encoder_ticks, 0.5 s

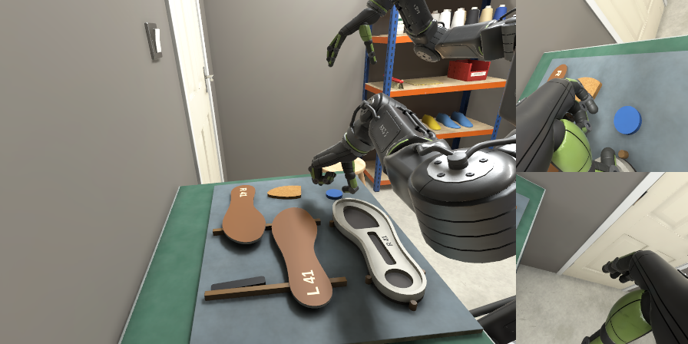R joints 73 67 -36 122 -105 102 -135, 423 -305 293, 0 0 -100, 100 0 0, 96, tips 15 -12 123, 21 106 124, 4 106 125, -13 107 122, -28 104 102. L joints 66 30 -83 114 37 -74 61, 449 15 41, 0 0 -100, -91 42 0, 30, tips 16 -16 107, 16 -79 108, 6 -43 74, -10 -40 66, -22 -39 60. Torso joints 434. Base. Camera 416 656 394, 29 -86 -42, -96 -28 -8
2874,2808,1641,3440,854,3205,506,96,15,-12,123,21,106,124,4,106,125,-13,107,122,-28,104,102,2800,2389,1102,3348,2470,1204,2743,30,16,-16,107,16,-79,108,6,-43,74,-10,-40,66,-22,-39,60,434,0,0,2048

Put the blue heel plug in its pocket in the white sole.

2874,2808,1641,3440,854,3204,506,96,15,-12,123,21,106,124,4,106,125,-13,107,122,-28,104,102,2792,2390,1098,3343,2461,1211,2742,31,16,-15,107,16,-79,108,6,-44,74,-10,-40,65,-21,-39,60,434,0,0,2048
